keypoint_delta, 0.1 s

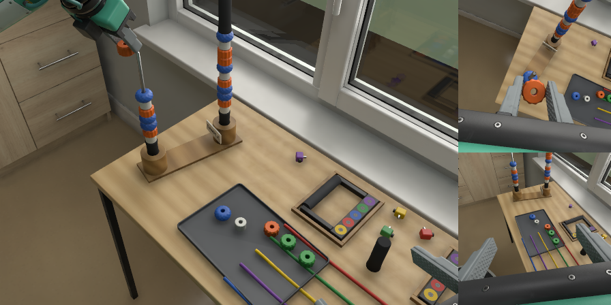R 156 423 227, -32 44 84, 89 -16 43, 110. L -185 447 730, 29 86 42, 83 -1 -55, 32. Base. Camera 817, 1 71 70, 100 -1 0

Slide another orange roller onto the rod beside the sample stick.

R500500500501500500501501500 L510502516475501518527500484 B500500500
